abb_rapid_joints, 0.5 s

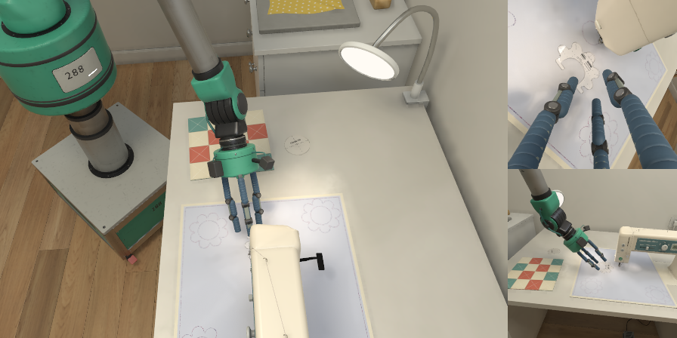R joints -8 43 22 93 68 -31 60, 873 -27 59, 55 -40 -73, 59 -43 68, 48. Torso joints 167. Camera 1226 -342 951, -42 41 -81, 74 67 -5
MoveAbsJ [-7.7,43.1,21.9,93.4,68.4,-30.6,59.9], vmax, fine, tool0;
g_MoveTo 48.2;
Set_torso [166.9];

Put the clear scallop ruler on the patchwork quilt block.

MoveAbsJ [-7.7,43.2,21.7,93.5,69.1,-30.7,59.4], vmax, fine, tool0;
